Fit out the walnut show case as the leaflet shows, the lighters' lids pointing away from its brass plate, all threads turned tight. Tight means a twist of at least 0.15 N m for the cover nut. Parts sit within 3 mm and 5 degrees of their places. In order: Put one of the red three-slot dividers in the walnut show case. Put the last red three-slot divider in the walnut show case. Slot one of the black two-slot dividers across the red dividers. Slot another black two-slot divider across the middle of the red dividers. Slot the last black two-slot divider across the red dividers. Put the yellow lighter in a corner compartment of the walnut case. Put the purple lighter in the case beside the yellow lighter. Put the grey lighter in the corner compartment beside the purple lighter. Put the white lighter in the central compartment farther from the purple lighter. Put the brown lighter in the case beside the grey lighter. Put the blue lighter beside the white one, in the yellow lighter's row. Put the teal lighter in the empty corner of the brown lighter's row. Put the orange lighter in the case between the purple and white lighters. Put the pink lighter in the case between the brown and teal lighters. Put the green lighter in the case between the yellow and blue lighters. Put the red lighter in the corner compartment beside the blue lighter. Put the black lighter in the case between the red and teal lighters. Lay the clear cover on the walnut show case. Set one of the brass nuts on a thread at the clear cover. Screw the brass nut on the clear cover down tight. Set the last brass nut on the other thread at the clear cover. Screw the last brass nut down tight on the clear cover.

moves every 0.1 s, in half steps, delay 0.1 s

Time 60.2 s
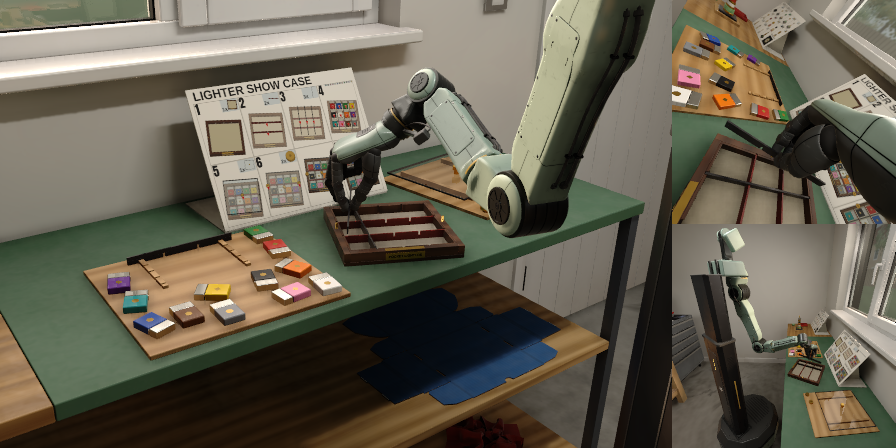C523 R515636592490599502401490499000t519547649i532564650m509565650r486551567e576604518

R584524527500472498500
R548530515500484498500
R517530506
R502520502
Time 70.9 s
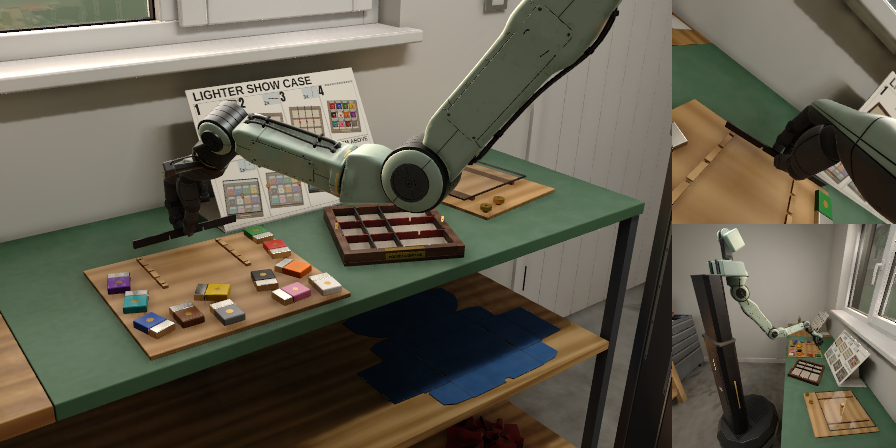C523 R435639575495600507439491579000t520546648i531564650m508564650r486551568e537594510

R601476525500470498500
R616488529500466498500
R622492530500466500500
R624494528500464500500
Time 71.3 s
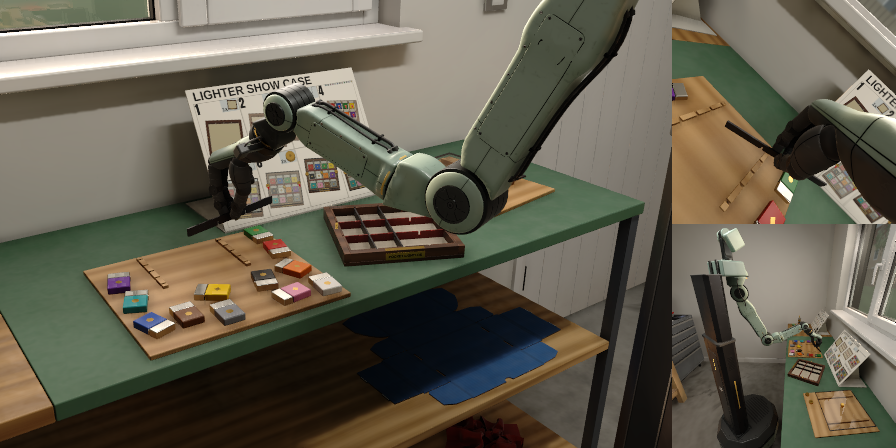C523 R459635580493600506422491562000t520546648i531564650m508564650r486551568e555602509

R622496528500464498500
R622500530500464498500
R622502530500464498500
R622502530498464498500
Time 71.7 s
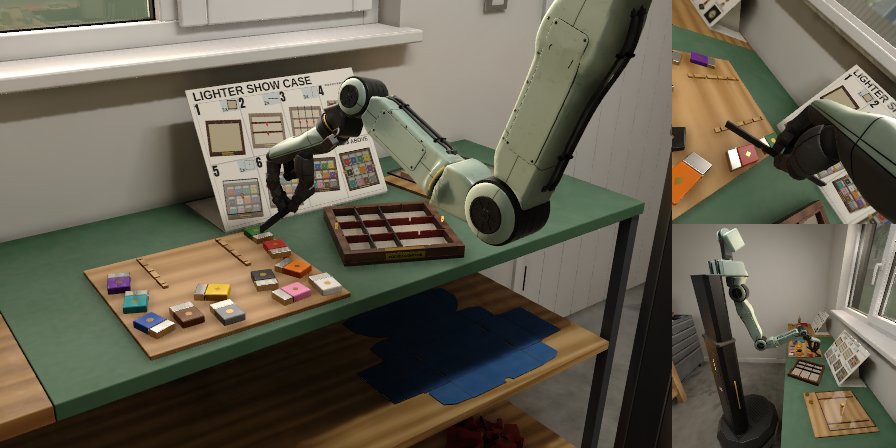C523 R486634586492600505408491538000t520546648i531564650m508564650r486551568e568605509

R622502530498464498500
R622504530500464500500
R622508530500464498500
R622510530500464498500
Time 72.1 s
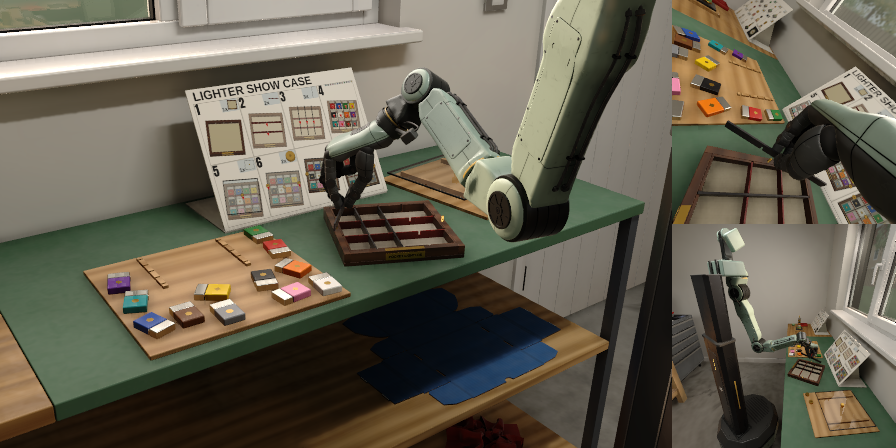C523 R512635592490599504401490512000t520546648i531564650m508564650r486551568e575605514

R622510530498464498500
R616514529498466498500
R601522525500472498500
R575528518500478498500
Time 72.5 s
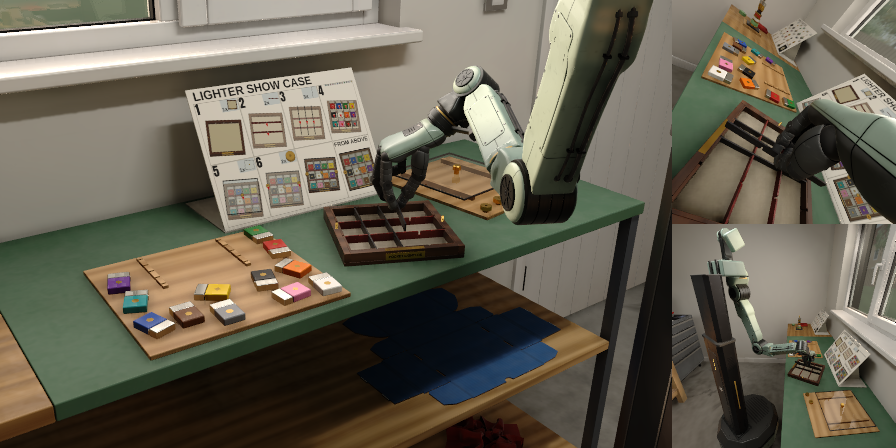C523 R539639598489599501402489485000t520546648i531564650m508564650r486551568e581602522

R539532510
R513528505
R502516502
R500504500500500498500
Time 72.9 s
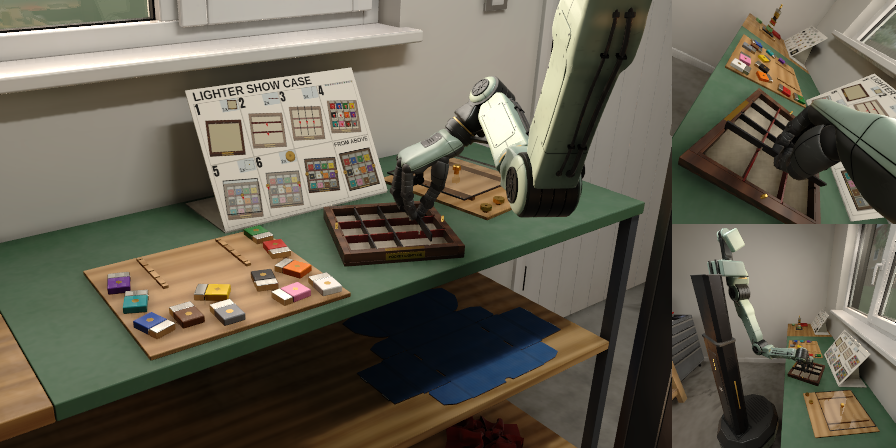C523 R542644599490599501402490482000t520546648i531564650m508564650r486551568e582602525

hold
hold
R498502502
R498504504498502498500
R500504504
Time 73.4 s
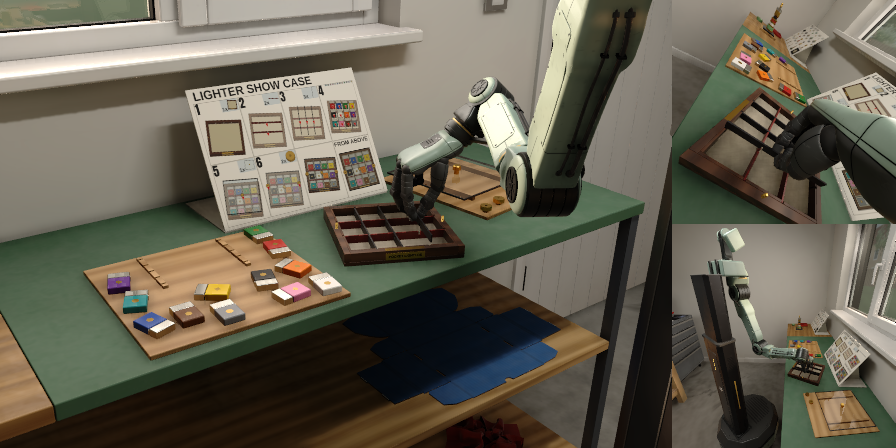C523 R542644600491600500402491483000t520546648i531564650m508564650r486551568e582601525

R500504500500502500500
R500504498502500502500
R500504498
hold
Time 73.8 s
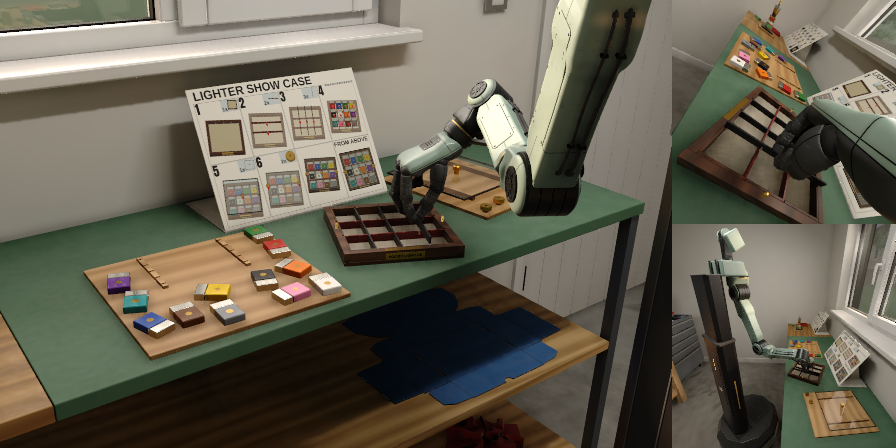C523 R542645600490600500402490483000t520546648i531564650m508564650r486551568e582602525

R498502500
R500502502
hold
R502500500
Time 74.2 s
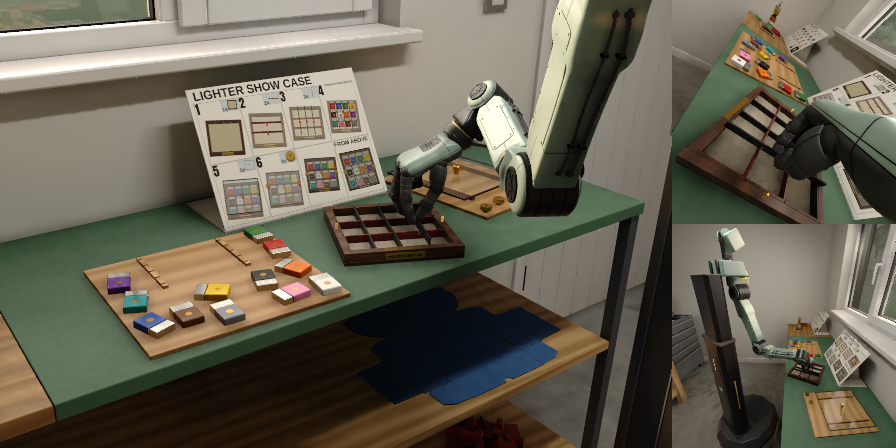C523 R542645600490600500402490483000t520546648i531564650m508564650r486551568e582601525

R500502498
R500504498
R500506498
R500504498498500500500
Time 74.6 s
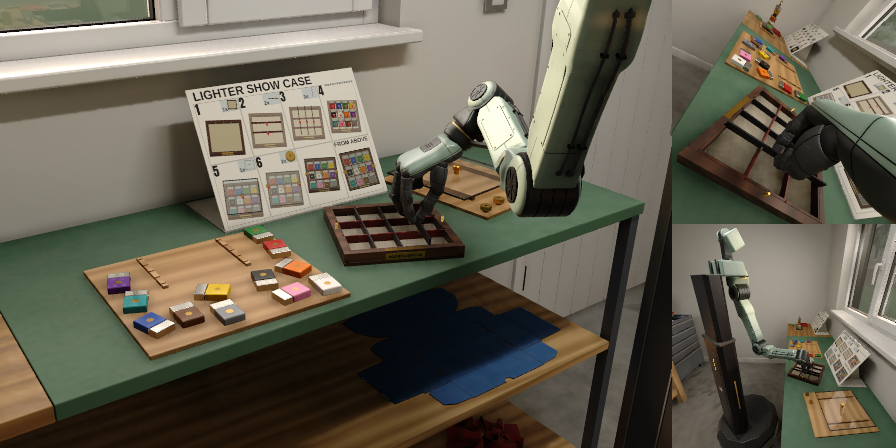C523 R542646600490600500402490483000t520546648i531564650m508564650r486551568e582602524

R500502498
hold
hold
hold
R502502500500502498500t502511497i498493498r500501499
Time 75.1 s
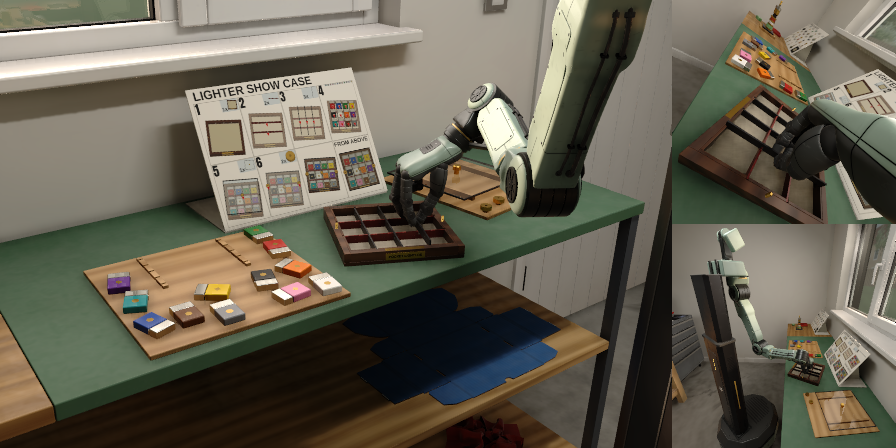C523 R542647599490600500402490483000t520546648i531564650m508564650r486551568e582602525

R502504500
R500504500498500500500
hold
hold
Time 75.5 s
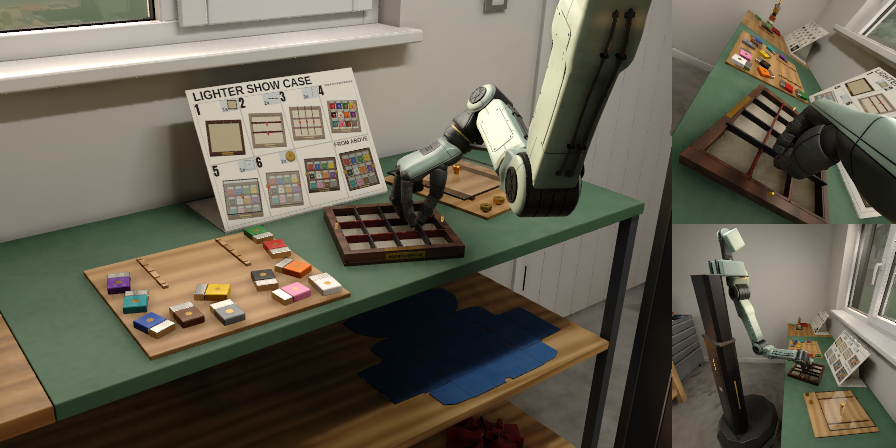C523 R542647599491600499402490484000t520546648i530564650m508564650r486552567e582601525

R500502502
R498506502498500498500
R498510502494500499500
R500510502494500499500
